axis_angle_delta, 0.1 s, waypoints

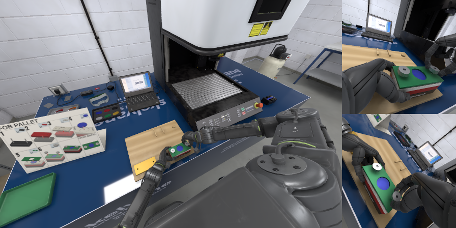R 389 -274 87, -1 0 -100, 93 36 -1, 21, tips 13 22 105, 20 55 106, 5 55 105, -9 35 47, -18 35 43. L 389 -182 40, 0 -84 -55, -100 0 0, 51, tips 13 -9 105, 19 -73 105, 5 -72 105, -8 -36 48, -19 -35 43. Base. Head -26 47. Camera 124 -37 723, 61 -30 -73, -44 -90 0

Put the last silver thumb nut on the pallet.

right rotation: 0.01 -0.03 -1.00 24.6; gripper: 1.7; thumb: 0.0 0.2 0.0; index: 0.0 -0.2 0.0; middle: 0.0 -0.1 0.0; ring: 0.0 0.0 0.0; little: 0.1 -0.1 0.0
left position: 0.0 0.1 0.1; rotation: 0.34 0.91 -0.24 0.2; gripper: 3.7; thumb: 0.3 -4.0 -1.3; index: -0.1 2.3 -0.3; middle: 0.0 2.3 -0.7; ring: 0.0 0.0 -0.1; little: 0.0 0.0 0.0
base: 0.0 0.0 0.0
head: -0.2 -0.5
